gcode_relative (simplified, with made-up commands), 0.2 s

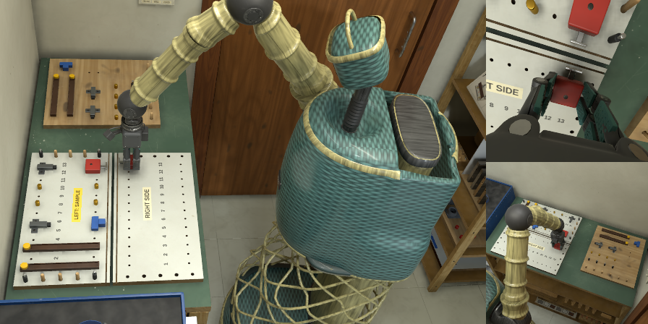R 657 -108 59, 1 0 -100, 14 -99 0, 47. Base. Camera 479 1203 1472, -9 -69 -72, -99 -1 14

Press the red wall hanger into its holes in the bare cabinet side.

G91 G1 X-1.0 Y1.6 Z0.6 A0.0 B0.0 C0.0 S37.2
